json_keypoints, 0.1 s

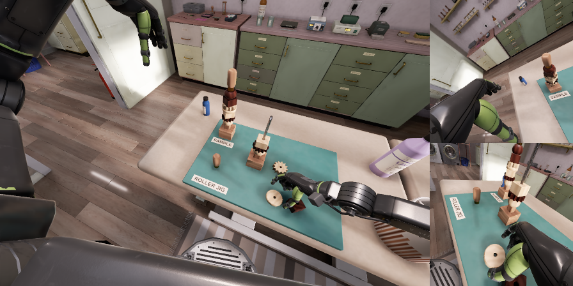R 350 -187 72, -14 34 -93, 92 39 1, 50, tips 15 2 124, 15 91 125, 6 43 74, -10 40 66, -22 39 59. L 533 247 457, 0 0 -100, -100 0 0, 96, tips 15 12 123, 21 -106 124, 4 -106 125, -13 -107 122, -28 -104 102. Camera 98 12 630, 62 10 -77, 16 -99 0
{"right": {"points": [367.1, -228.2, 183.6, 318.0, -201.0, 71.9, 382.5, -173.3, 72.3], "thumb": [15.0, 2.2, 124.3], "index": [14.9, 91.4, 125.2], "middle": [6.3, 43.4, 74.2], "ring": [-10.1, 40.4, 65.8], "little": [-21.7, 39.4, 59.3]}, "left": {"points": [533.3, 246.6, 576.9, 475.0, 246.6, 457.0, 591.0, 246.6, 456.8], "thumb": [15.1, 12.0, 123.1], "index": [21.1, -105.6, 124.2], "middle": [4.0, -106.2, 125.3], "ring": [-12.5, -106.9, 121.5], "little": [-28.1, -104.4, 102.2]}}

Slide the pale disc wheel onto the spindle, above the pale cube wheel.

{"right": {"points": [368.9, -225.4, 162.5, 319.6, -198.6, 50.8, 383.5, -170.5, 51.2], "thumb": [15.1, 2.7, 124.3], "index": [14.9, 91.6, 125.2], "middle": [6.4, 43.4, 74.3], "ring": [-10.1, 40.3, 65.0], "little": [-21.4, 39.3, 58.7]}, "left": {"points": [533.1, 246.7, 576.9, 474.9, 246.5, 457.0, 590.9, 246.5, 456.8]}}
